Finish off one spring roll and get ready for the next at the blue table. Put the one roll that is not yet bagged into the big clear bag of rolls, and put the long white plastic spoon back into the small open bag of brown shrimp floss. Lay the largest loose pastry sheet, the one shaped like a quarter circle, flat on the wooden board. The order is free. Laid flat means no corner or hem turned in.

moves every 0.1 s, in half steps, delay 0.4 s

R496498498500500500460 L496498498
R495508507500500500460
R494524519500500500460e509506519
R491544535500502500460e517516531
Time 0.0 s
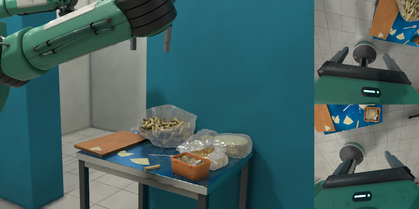C511 R491511526500600501584501446110e490484437 L406521622500600500585500447110e314480632

R489564550500502500464e519512541
R487578560500502500500e515498546
R486584564e514494554
R486588568501502498500e518504564
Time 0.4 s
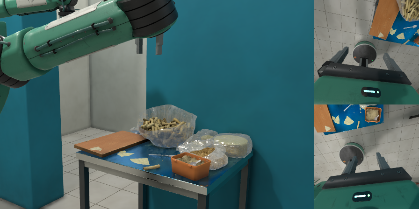C511 R491515529500600501584501446050e491485439 L406521622500600500585500447110e314480632

R485588570501504498500
R487590571
R487590571502502501500
R488590569502504501500
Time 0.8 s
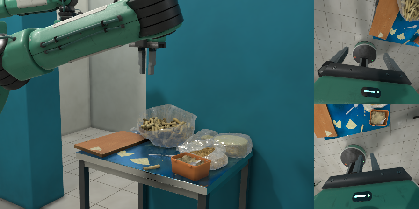C511 R489533543500600500583500445024e494486449 L406521622500600500585500447110e314480632

R486590568e509524585
R488590564503502499500e507532584
R489594561503502499500
R490600553501502498500
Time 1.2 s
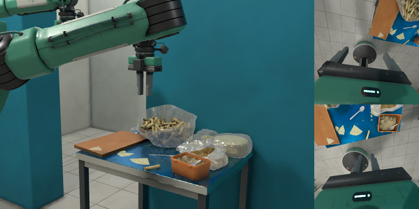C511 R487553559500600499582500443024e498487465 L406521622500600500585500447110e314480632

R491604542
R493608532e497542562
R496608524e496544555
R497600518e496544544
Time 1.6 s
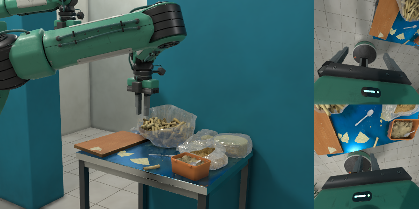C511 R485572571500600500581500441024e499493482 L406521622500600500585500447110e314479632

R497584512e496544540
R498562506e495534531
R498538504502500501500e497522518
R497520501
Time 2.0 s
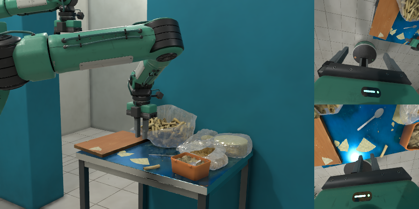C511 R484596579500600499581499441024e499502496 L406521622500600500585500447110e314480632

hold
R498498499
hold
hold
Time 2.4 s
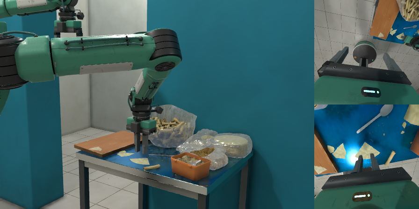C511 R483611581500600500581500441024e498509502 L406522622500600500585500447110e314480632

hold
hold
R496496498
R496494498
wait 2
R498502499
R502516501500502500500
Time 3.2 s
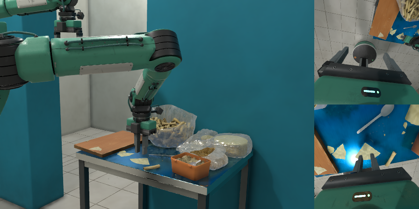C511 R483612581500600500581500441024e498509502 L406521622500600500585500447110e314480632

R504532502
R502532501500502500500
R500522500
R498514499
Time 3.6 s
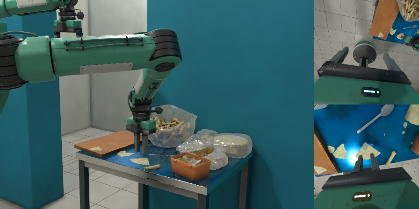C511 R483612581500600500581500441024e498509502 L406521622500600500585500447110e314480632

R499510497e498516504 Le504504502
R499504497e501512498
Re500508500
R498502499
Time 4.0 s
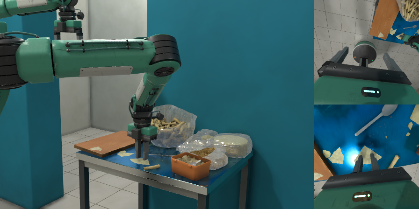C511 R484618581500600500580500440024e498513504 L406521622500600500585500447110e314480632

hold
hold
hold
R499504497
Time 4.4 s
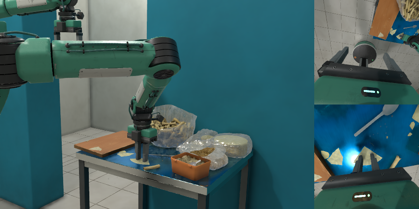C511 R484619581500600500580500440024e498515503 L406521622500600500585500447110e314480632

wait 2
R499504497500500500490
R499504497500500500490
R499504497500500500490
R496504498500500500493
R496504498500500500493
R497504497500500500495
hold
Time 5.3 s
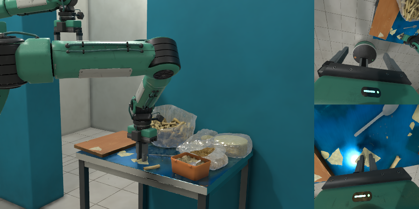C511 R484619581500600500580500440014e498515503 L406521622500600500585500447110e314480632

hold
hold
hold
R491484505500502500500
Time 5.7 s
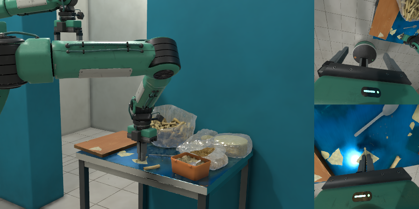C511 R484619581500600500580500440002e498515503 L406521622500600500585500447110e314480632

R482464516498506499500
R465446535498510499500
R452438551500512500500
R436448568500512500500
R427468579500512500500e462488584
